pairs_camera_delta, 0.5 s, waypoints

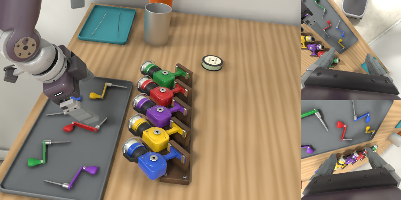R -128 -7 839, 40 41 82, -16 -85 50, 93. L -181 -235 898, -8 81 59, -53 -53 66, 94. Camera 1483, 8 -81 -59

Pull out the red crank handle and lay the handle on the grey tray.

R: position x=-4 y=-38 z=-36 rotation rx=-5.7 ry=-4.0 rz=+4.8 grip=+1 | L: position x=+0 y=+0 z=+0 rotation rx=+0.0 ry=+0.1 rz=-0.1
